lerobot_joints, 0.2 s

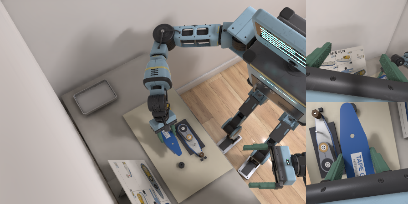R joints 97 55 -84 101 -87 63 -37, 515 -228 84, 8 40 -91, 98 -21 0, 55. L joints 80 32 -18 129 -125 68 15, 515 118 480, 72 -69 -7, -69 -71 -11, 110. Torso joints 423. Base. Camera 911 126 1444, -31 -34 -89, -73 69 -2
{"right_j1.pos": 97.1, "right_j2.pos": 55.4, "right_j3.pos": -84.0, "right_j4.pos": 100.9, "right_j5.pos": -87.1, "right_j6.pos": 63.3, "right_j7.pos": -36.6, "right_grip.pos": 50, "left_j1.pos": 79.8, "left_j2.pos": 31.9, "left_j3.pos": -17.9, "left_j4.pos": 129.4, "left_j5.pos": -124.6, "left_j6.pos": 68.0, "left_j7.pos": 14.7, "left_grip.pos": 100, "t1.pos": 423.4, "forward.pos": 0.0, "left.pos": 0.0, "turn_left.pos": 0.0}

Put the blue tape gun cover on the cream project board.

{"right_j1.pos": 94.3, "right_j2.pos": 53.2, "right_j3.pos": -84.1, "right_j4.pos": 93.1, "right_j5.pos": -86.6, "right_j6.pos": 61.4, "right_j7.pos": -43.0, "right_grip.pos": 41, "left_j1.pos": 79.8, "left_j2.pos": 31.9, "left_j3.pos": -17.9, "left_j4.pos": 129.5, "left_j5.pos": -124.6, "left_j6.pos": 68.1, "left_j7.pos": 14.7, "left_grip.pos": 100, "t1.pos": 423.3, "forward.pos": 0.0, "left.pos": 0.0, "turn_left.pos": 0.0}
